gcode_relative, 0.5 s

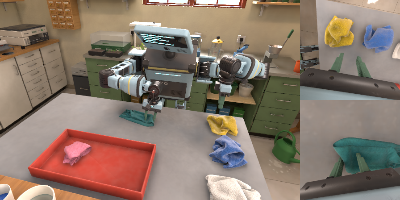R 460 -62 816, 2 -13 -99, 10 -99 13, 39. L 482 311 994, -1 1 -100, 100 -7 -1, 40. Base. Camera 1348 125 1476, -85 -18 -50, -22 98 2

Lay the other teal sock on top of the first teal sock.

T1 G91 G1 X-0.7 Y0.2 Z0.1 A0.0 B-0.2 C-0.1 S26.5
